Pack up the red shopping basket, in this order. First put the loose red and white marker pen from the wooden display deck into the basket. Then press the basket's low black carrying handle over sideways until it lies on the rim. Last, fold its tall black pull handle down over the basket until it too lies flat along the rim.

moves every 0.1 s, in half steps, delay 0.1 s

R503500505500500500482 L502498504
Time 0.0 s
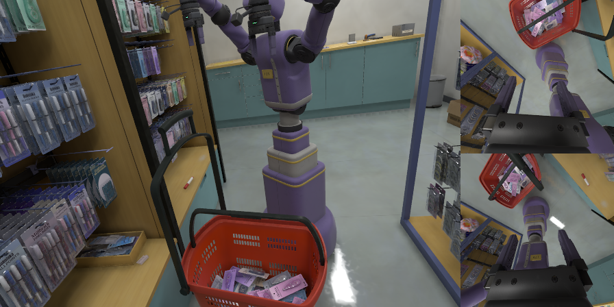C523 R467499512500600500439500580068e493474557 L522516457500600500440500580068e575482472

R488514514502508501500
R466534524503518503500e471512515
R450552533505526507500e458520527
R442564540505532510500e451526532 L499500504
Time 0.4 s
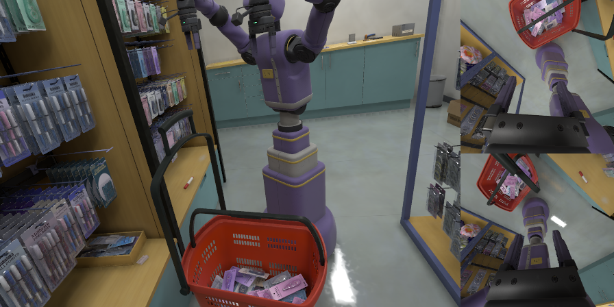C523 R462504515498600502447497585050e491475560 L522515457500600500440500580068e575482472

R441568544505536510500e450532533
R441570547504536511500e453536533
R443572548504534511500e457538532
R444572549504534511500e462540528
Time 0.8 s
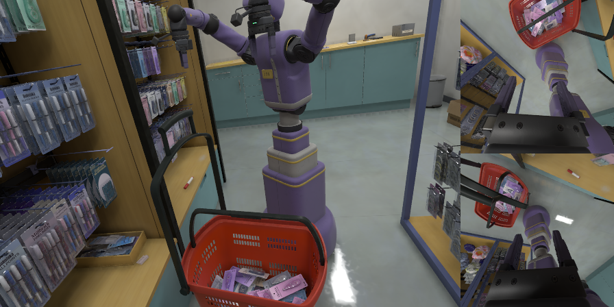C523 R448520523492599507472491596050e480480569 L522516457500600500440500580068e575482472

R448572551502536513500e465542531
R450576552501536514500e465548531
R451576553501534514500e470548529
R454576553501534514500e475550529
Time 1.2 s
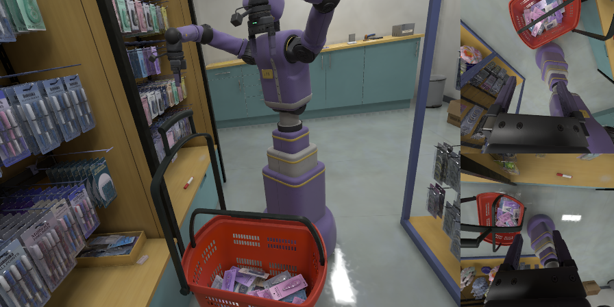C523 R436537534485598511500489599050e472489577 L522516457500600500440500580068e575482472

R456576554500534516500e478548526
R459576557500534516500e482550527
R462574557500532516500
R464574557498532517500
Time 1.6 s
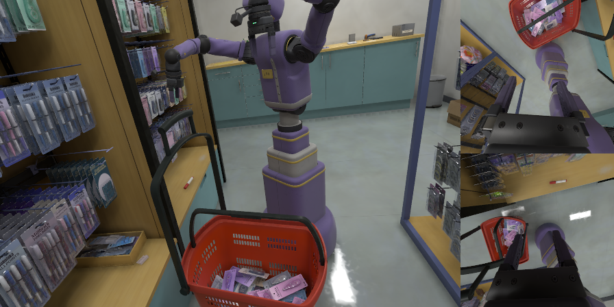C523 R426554545478596516526490596050e467500584 L522516457500600500439500580068e575482472

R467574559500534518500e492546522
R468574562500534518500
R469574563499532520500
R474574564499530520500e497548513
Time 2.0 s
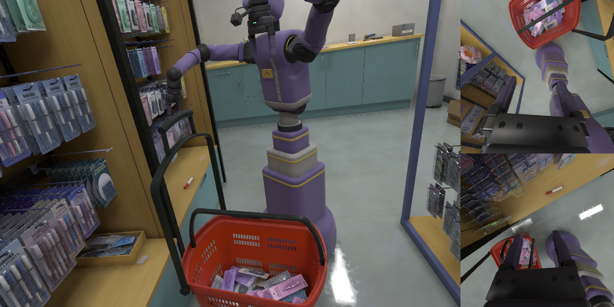C523 R417571558470593522551496586050e465509590 L522515457500600500440500580068e575482472

R478572565499530520500e498546511
R479570567499532520500e501546508
R482568569499530523500e501550508
R485568569499530523500e505548507
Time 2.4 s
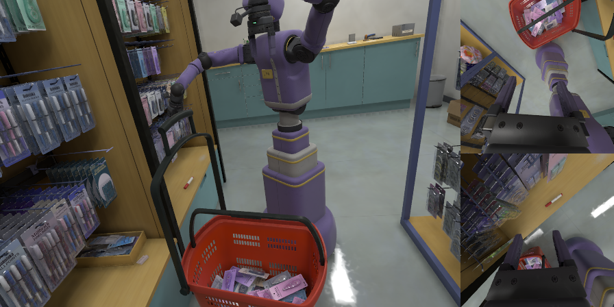C523 R411588572463588529570506572050e465519594 L522515457500600500439500580068e575482472

R488564569497528521500
R492560567499528523500
R494550559499524520500
R498540548498518517500
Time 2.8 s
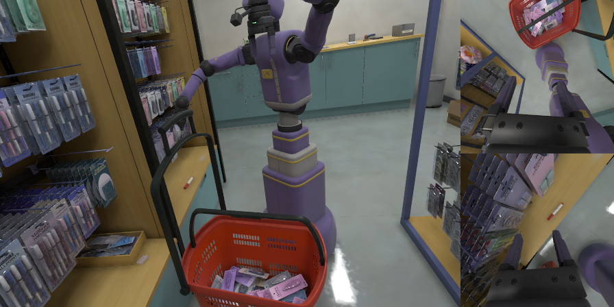C523 R408602587456582536581520555050e466528596 L522515457500600500439500580068e575482472

R501524533498512511500
hold
hold
hold
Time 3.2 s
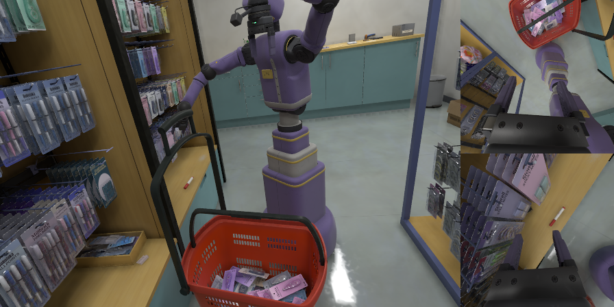C523 R407607593453580538583526549050e467532596 L522515457500600500439500580068e575482472

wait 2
R506496500
hold
R504496501
R504496501
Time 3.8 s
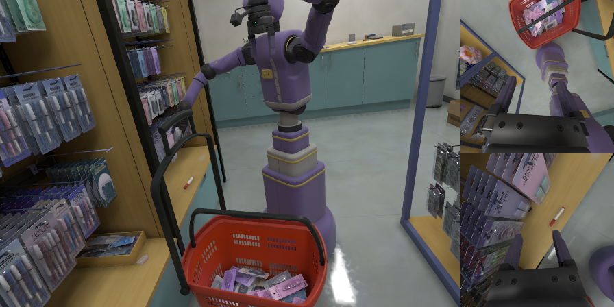C523 R408607592453579539583525549050e467532596 L522515457500600500440500580068e575482472

hold
hold
R504502501 L503504500e491510495
R504510501e500518494 L503512500e489526488
R503518500e500528497 L503520500e489540485
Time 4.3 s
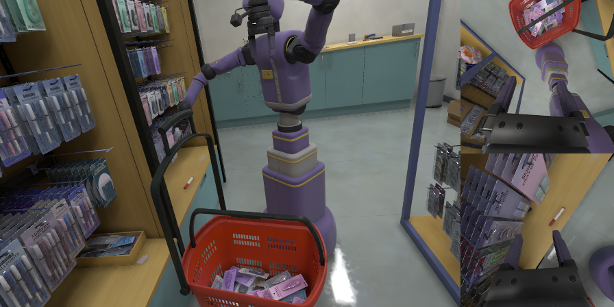C523 R408607593453580538583526549050e467532597 L521516457500600500440500580068e575483471

R503526500e498536499 L503528500e489548485
R503534500e497542500 L504536501e489554485
R504540501e497548500 L504542501e489560485
R504546501e497554497 L502548501e487562484
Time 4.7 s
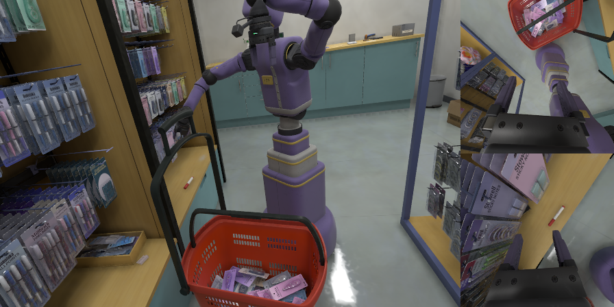C523 R408615592453580539583525549050e467539597 L522523457500600500439500580068e574493468

R504550501e498556493 L502552501e489562485
R503544500e497550495 L503546500e489556488
R503538500e496544499 L504540501e489552491
R504540501e496546499 L504542501e488554490
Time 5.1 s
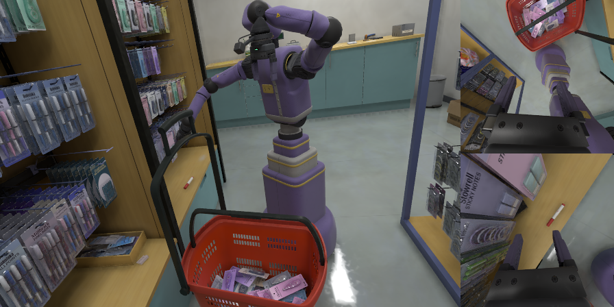C523 R408627592453580539583525549050e466552598 L521535457500600500439500580068e573509464

R504538501e496546499 L503540500501500498500e487550491
R503538500e497544497 L502540501e487548491
R502536501e495544496 L502538501e489548491
R504534501e495542496 L503538500e491546492
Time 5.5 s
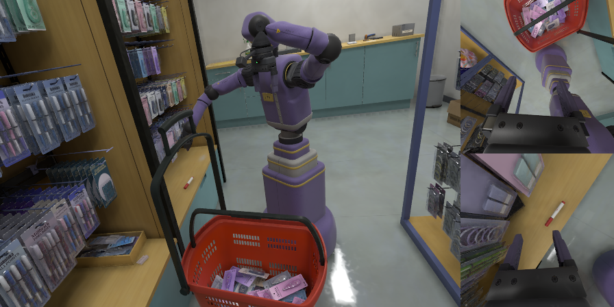C523 R408635593453580539583525549050e466559599 L521543457501600500439500580068e572518463

R504530501e496538499 L504534501e491540495
R502532501e494540498 L503532503e491538495
R503534500e495542496 L502534501e491540495
R503532500501500498500e494540498 L503534500e493536496
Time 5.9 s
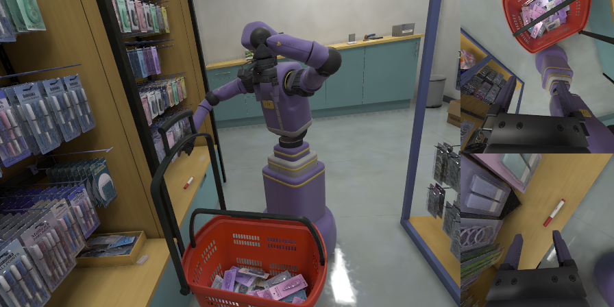C523 R408643593453580538583525549050e465567600 L521551457501600500439500580068e572527461

R503534500e494542498 L503538500e493538496
R503538500e496544499 L503538500e493542496
R502540501e496546499 L502540501e494542495
R502540501e496546499 L503542503e494542495
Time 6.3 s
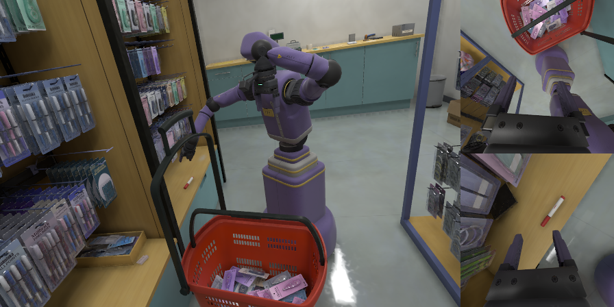C523 R408651592454580539584524549050e465576601 L521560457501600500439500580068e572536460

R504540501e496546499 L504542501e494544495
R503538500e496546499 L503540500e494542495
R503538500e496546499 L502540501e494540495
R502538501e496544499 L502538501e494540495
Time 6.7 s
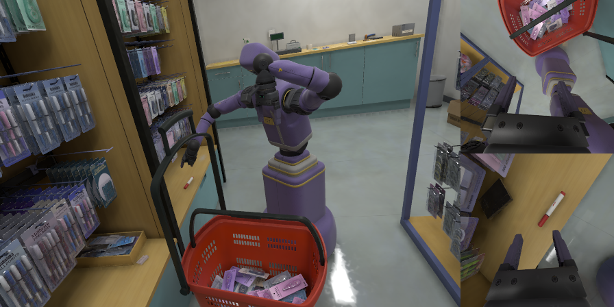C523 R408661593454580539584524549050e464586602 L521569457501600500440500580068e572545459

R502536501e496542499 L504536501e494540495
R503534500e496542499 L504538501e494540495
R503536500e496544499 L503538500e494538495
R500536500e496544499 L502538501e494538495
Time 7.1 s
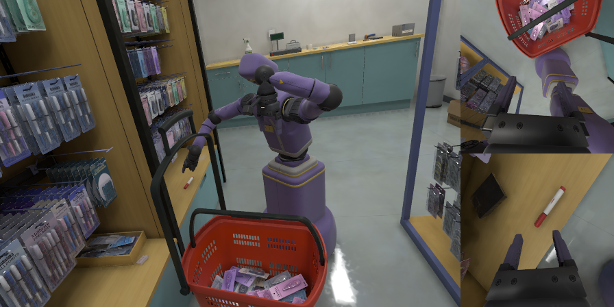C523 R408670593454580539584525549050e463597604 L521579457501600500439500580068e572556458

R502536501e497544500 L503538503e494540495
R503534500500500503500e497544500 L504536501e494538495
R503530500e496540502 L504530501e495536496
R501524498e498538506 L503524503499500502500e491534498
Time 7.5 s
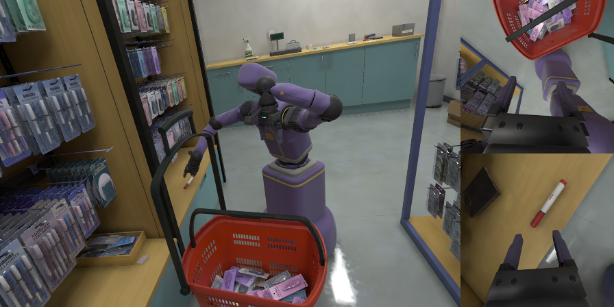C523 R408678592453579539583525549050e463606605 L522587457501600500439500580068e572565457

R500514500e499530504 L502516501e491524498
Re500516500
L504502501
hold
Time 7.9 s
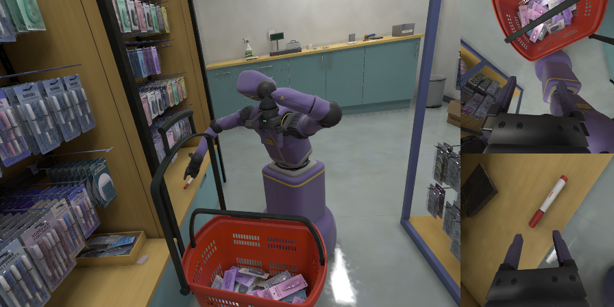C523 R408680592453579539583526549050e463609606 L522589457500600500439500580068e571568457

hold
hold
hold
R482522511499500502496
R463542524
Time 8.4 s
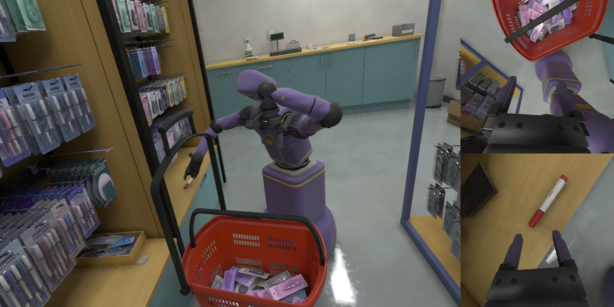C523 R408680592453579539583525549050e463609606 L522589457500600500439500580068e571568457

R462542525
R470534522
R480528517
R488524511
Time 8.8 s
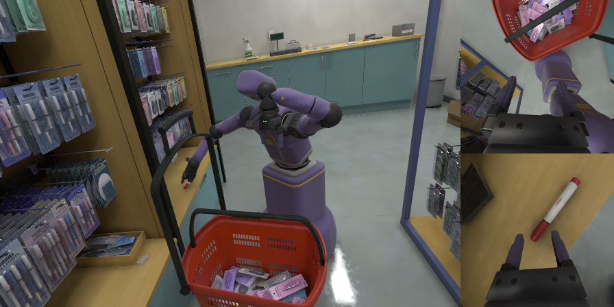C523 R399690598453579539583526549046e461617597 L522589457500600500439500580068e572568457

R495520506
R499516504
R502508501
hold
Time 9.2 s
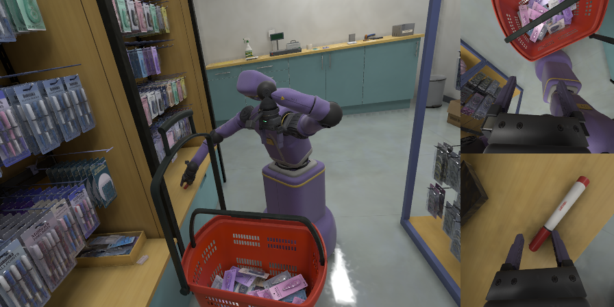C523 R398695599453579539583526549046e462621594 L522589457500600500439500580068e572568457

hold
R504498501500500500460
R504498501500500500460
R503496500500500500460
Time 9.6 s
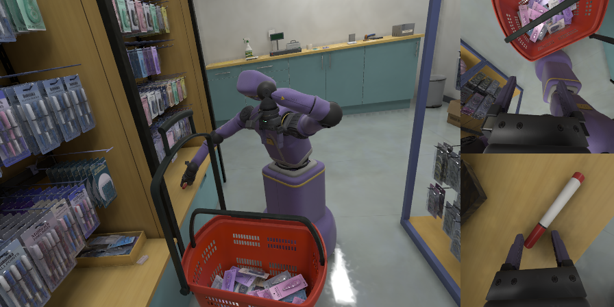C523 R398695599453579539583526549046e462621594 L522589457500600500439500580068e572568457

R503498500500500500461
R503498500
hold
R504500501
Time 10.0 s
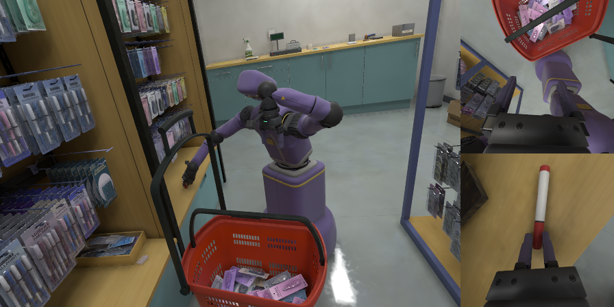C523 R398694599452579539583526549016e462620594 L522589457500600500439500580068e571568456

R510484501 L500498503
R520464499
R544456495
R558454494
